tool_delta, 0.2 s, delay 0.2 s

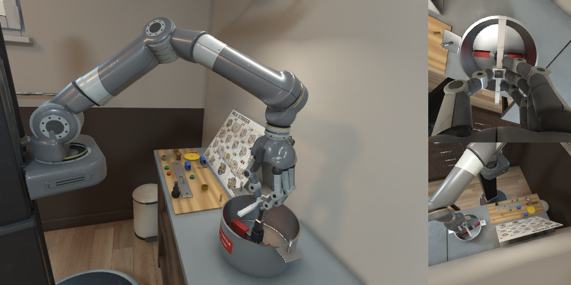R 169 347 530, 0 100 -1, 68 -1 -73, 23, tips 0 -25 175, 30 13 178, 0 21 177, -30 12 178. Camera 525, 3 36 93, 100 -9 0

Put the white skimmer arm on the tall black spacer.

R501500543500500500485t500517494i500490496m500492497r500491496
